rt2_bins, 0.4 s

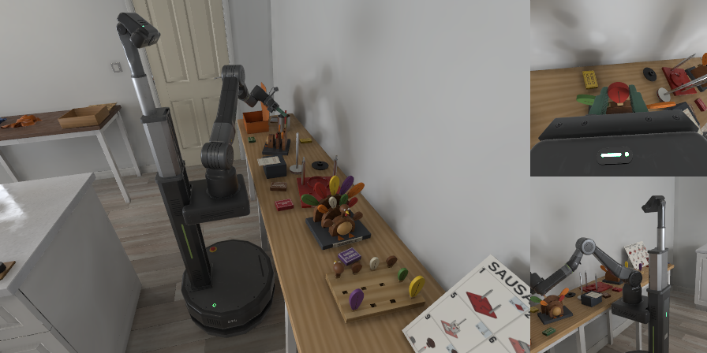R 492 473 198, 64 -53 -55, -32 -84 44, 37. Base. Camera 107 -1051 744, 13 84 -53, 98 -19 -5

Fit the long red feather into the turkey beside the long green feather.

0 127 125 121 127 130 128 255 128 128 128
